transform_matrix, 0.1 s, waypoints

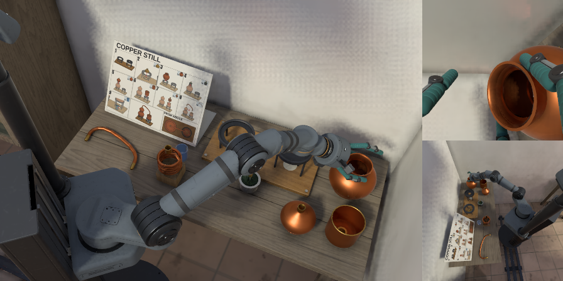R 914 21 907, 82 -12 -56, -41 -81 -42, 104. Base. Camera 171 -600 2121, 18 57 -80, 95 -30 1
matrix: 0.400 -0.414 0.818 0.914 -0.579 -0.806 -0.124 0.021 0.711 -0.424 -0.562 0.907; gripper: 0.104
base: 0.000 0.000 0.000

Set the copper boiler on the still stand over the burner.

matrix: 0.394 -0.427 0.814 0.900 -0.583 -0.801 -0.137 0.034 0.710 -0.421 -0.564 0.956; gripper: 0.095
base: 0.000 0.000 0.001
